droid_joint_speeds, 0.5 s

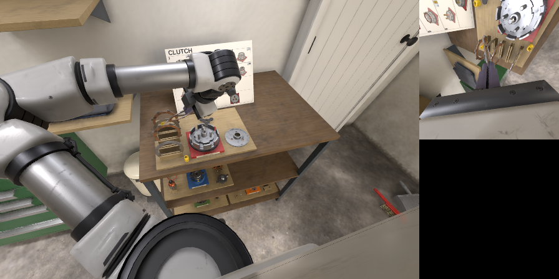R joints -46 114 77 130 97 100 -12, 667 -77 226, 52 30 -80, -78 -21 -58, 2. Torso joints 655. Camera 243 -22 582, 61 -18 -77, -29 -96 0

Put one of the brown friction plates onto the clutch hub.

[1.02, 0.22, 0.85, -0.05, 0.27, 0.52, -1.31, 1.00, 0.001]
